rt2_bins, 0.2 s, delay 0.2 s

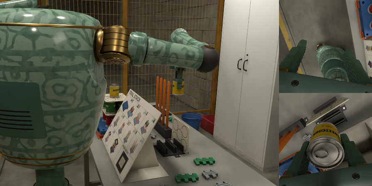R 437 -416 314, -1 0 -100, -98 -20 1, 52. L 438 260 465, 21 0 -98, 4 -100 0, 66. Base. Camera -782 -475 563, 95 19 -23, 20 -98 1

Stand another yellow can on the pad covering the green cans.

0 147 159 137 128 128 126 162 128 128 128 128 128 128 103 128 128 128
